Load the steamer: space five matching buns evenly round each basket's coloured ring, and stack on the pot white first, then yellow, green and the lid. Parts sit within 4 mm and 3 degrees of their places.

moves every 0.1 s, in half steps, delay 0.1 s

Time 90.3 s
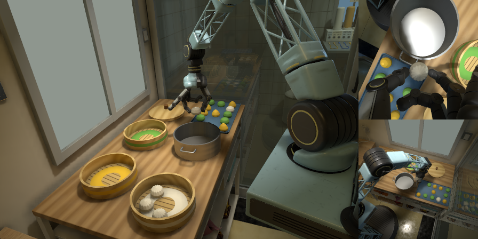C527 R509627529498598479401496490045t500466677i530629653m500535679r470475619e560487471

R478498387498476499500
R478500387498476499500
R480500388498476499500
R480498388500474500500
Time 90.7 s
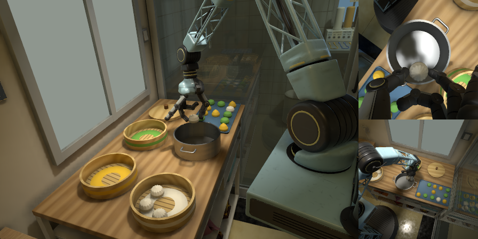C527 R505627506502598479404497474045t500466677i530629653m500535679r470475619e559479460

R480498388500474500500
R478498387498476499500
R478500387498476499500
R478500387497476501500
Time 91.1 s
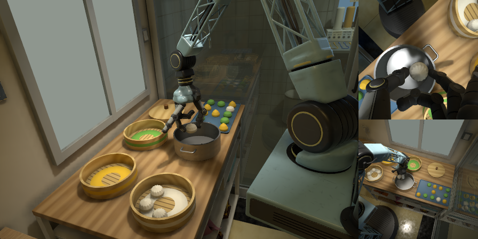C527 R501627483506598480410497457045t500466677i530629653m500535679r470475619e557474449

R480500388499476502500
R479498390500476500500
R478498387498476499500
R478498387498476499500
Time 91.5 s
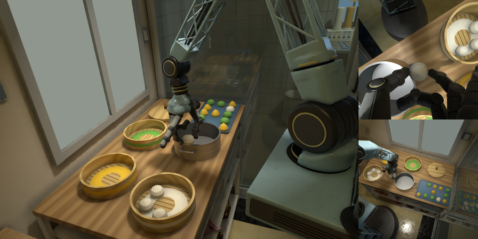C527 R497627460509598482418497442045t500466677i530629653m500535679r470475619e556470440

R480500388497476501500
R481500386497476501500
R478500387498476499500
R478500387500474500500
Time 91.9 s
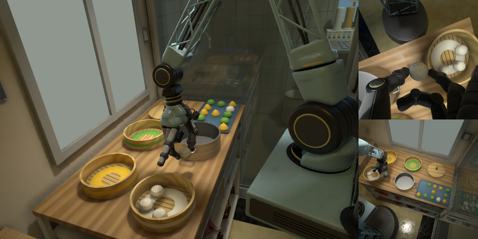C527 R493627437512598483429497429045t500466677i530629653m500535679r470475619e553468431

R478502387500476500500
R480506388497476501500
R480520393497476501500
R481538404497476501500
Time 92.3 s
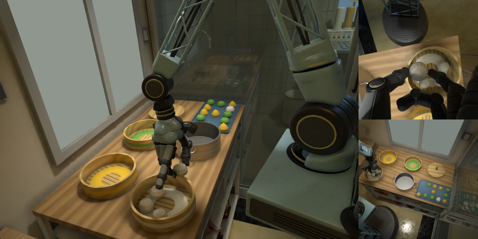C527 R489627414515598486443497418045t500466677i530629653m500535679r470475619e549467425

R489552432498480499500
R494554464498486499500
R499540488499492502500
R499522497
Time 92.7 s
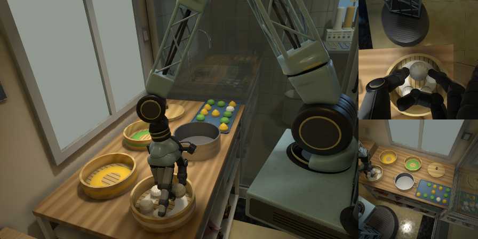C527 R487638403518598488454497411045t500466677i530629653m500535679r470475619e537472425

hold
hold
hold
hold
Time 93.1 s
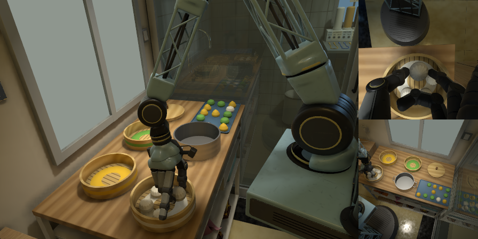C527 R487639402517598488455497411045t500466677i530629653m500535679r470475619e534473426

R499518502t500498499
R498538504t500497498
R498556504t500497498
R498558504t500498498
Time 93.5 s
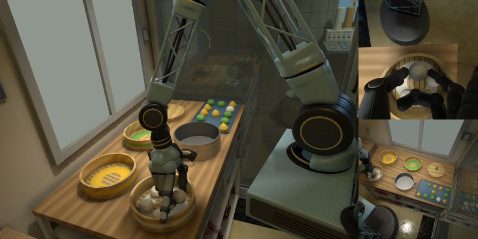C527 R486644403517598488455496411046t500464676i530629653m500533679r470475619e531475427

R502548501t500501499
R500532500t500504500
R500518500
R500512500
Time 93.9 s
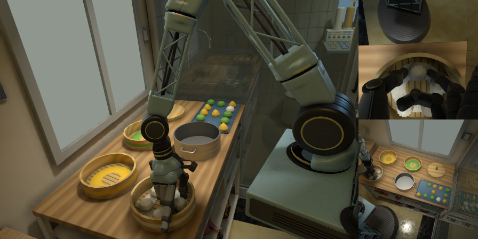C527 R486653403517598487455496411046t500463675i530629653m500533679r470475619e523481429

hold
hold
hold
Rt500499500m500505500
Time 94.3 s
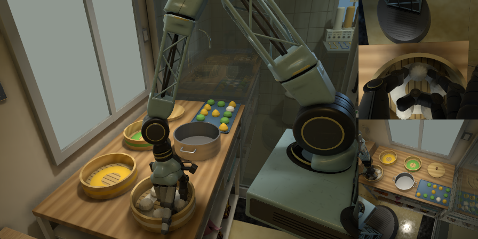C527 R486654403517598488455496411046t500464675i530629653m500533679r470475619e521482430

hold
Rm500505500
hold
Rt500499500m500501499
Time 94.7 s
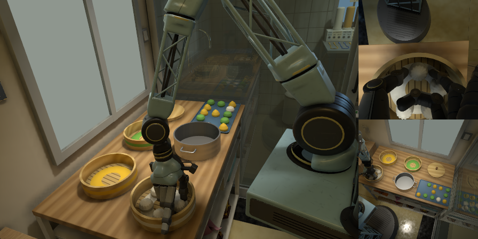C527 R486654403517598488455496411052t500463675i530629653m500538679r470475619e521482430

Rt500498500
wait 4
R499498497
R498498495
hold
hold
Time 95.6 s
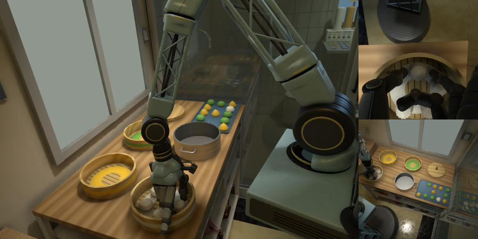C527 R486654403516598488455496411053t500462675i530629653m500539678r470475619e521482429

hold
R501500503
R504500506
hold
hold
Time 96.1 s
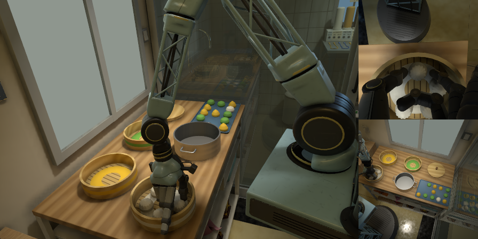C527 R486654403517598488455496411053t500462675i530629653m500539678r470475619e521482429

hold
R500476500
R501450503
R507420514
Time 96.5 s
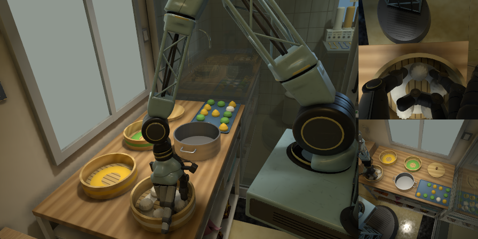C527 R486653403517598488455496411053t500462675i530629653m500539678r470475619e523481429

R512408532500502500500
R524422563498506499500
R536448591499508497500
R544476607499508497500
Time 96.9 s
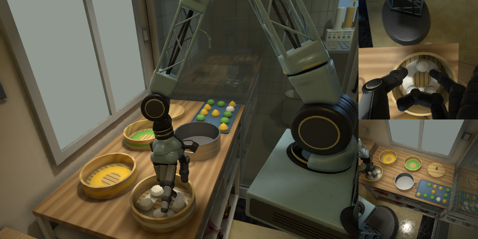C527 R489636409516598488453496412053t500462675i530629653m500539678r470475619e540471427

R546490613501506498500
R548496613500506500500
R548500613501506498500
R546500613501508498500
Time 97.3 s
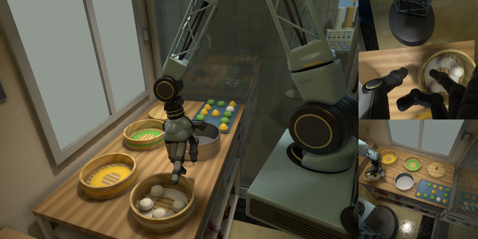C527 R498633431515598486449496414053t500462675i530629653m500539678r470475619e551469433

R546502613503508499500
R546500613503508499500
R549500612503506499500
R546500613503506499500
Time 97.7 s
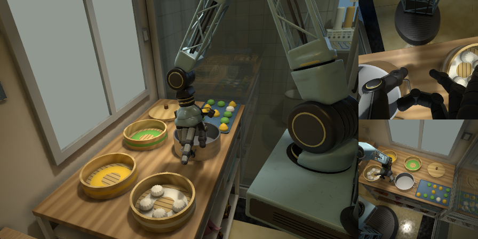C527 R507633454515598485444496417053t500462675i530629653m500539678r470475619e557470440

R546500613503506499500
R546500613501508498500
R546500613500508500500
R546500613500506500500
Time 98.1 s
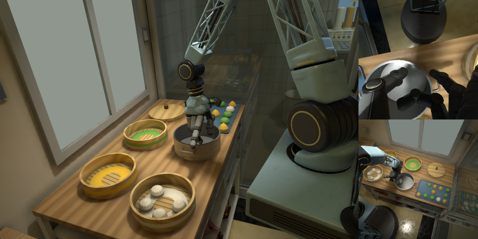C527 R516633477514598484440496420053t500462675i530629653m500539678r470475619e562472448

R547502611503506499500
R545502610503508499500
R545500610503508499500
R546500613503506499500
